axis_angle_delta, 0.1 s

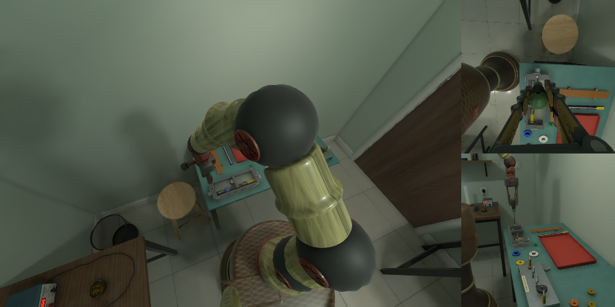R 431 238 970, 1 0 -100, 95 30 1, 31. Base. Camera 46 184 1741, 55 -8 -83, -15 -99 0

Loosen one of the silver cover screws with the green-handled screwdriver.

position: 0.2 0.0 -0.5; rotation: -0.01 0.01 -1.00 11.9; gripper: 0.0
base: 0.0 0.0 0.0
